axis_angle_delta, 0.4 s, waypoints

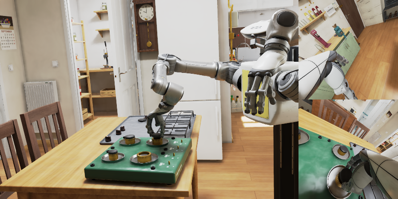R 607 -77 110, 0 1 -100, 55 -84 0, 41, tips 14 21 134, 25 79 135, 6 79 135, -11 47 60. L 472 570 352, 0 -1 -100, -85 -53 0, 104, tips 9 10 133, 25 -112 135, 6 -113 135, -11 -113 131. Base. Camera 960 1299 539, -23 -96 -18, -97 25 -8

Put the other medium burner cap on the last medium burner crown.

right position: -0.1 0.0 -0.1; gripper: 2.7; thumb: 0.0 2.9 -0.8; index: -0.2 -1.5 -0.4; middle: 0.0 -1.4 -0.5; ring: 0.0 0.0 0.0
left position: 0.0 -0.1 0.0; rotation: 0.44 -0.01 -0.90 0.3
base: 0.0 0.0 0.0
